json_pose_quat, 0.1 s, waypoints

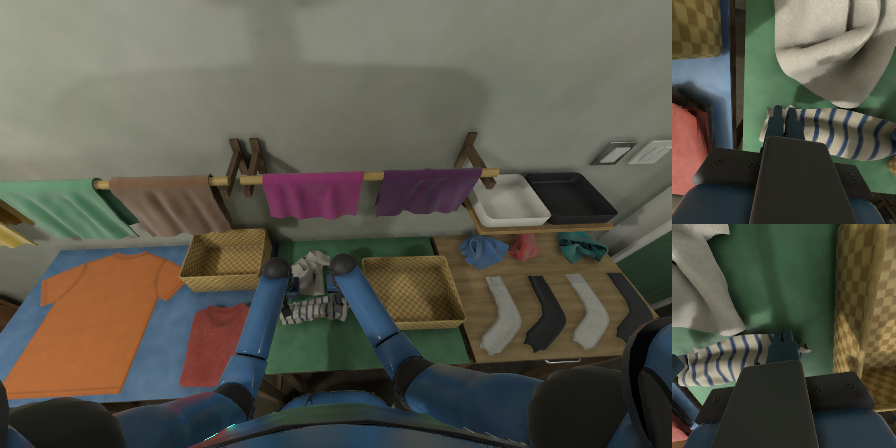R 475 -43 828, 9 0 -100, -1 -100 0, 2. L 469 138 828, 7 0 -100, 0 -100 0, 7. Base. Head -3 52. Camera 106 -4 1684, 62 -3 -78, -5 -100 0
{"right": {"position": [0.475, -0.043, 0.828], "rotation": [0.001, 0.999, -0.003, 0.044], "gripper": 0.002}, "left": {"position": [0.469, 0.138, 0.828], "rotation": [0.001, 0.999, -0.002, 0.036], "gripper": 0.007}, "base": [0.000, 0.000, 0.000], "head": [-0.053, 0.900]}

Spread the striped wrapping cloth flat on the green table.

{"right": {"position": [0.476, -0.042, 0.828], "rotation": [0.001, 0.999, -0.003, 0.043], "gripper": 0.000}, "left": {"position": [0.467, 0.149, 0.828], "rotation": [0.001, 0.999, -0.002, 0.041], "gripper": 0.025}}
